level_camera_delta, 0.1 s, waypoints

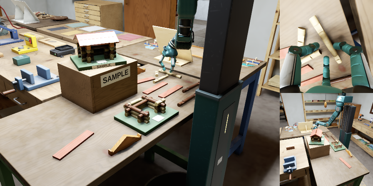R 197 602 1601, 0 100 0, 97 0 -22, 43, tips 0 -30 153, 26 15 152, -25 15 152. Base. Camera 648, 0 44 90, 100 -1 0

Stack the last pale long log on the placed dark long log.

R502511500500500500501t500501500i500500500m500501500 B501500501
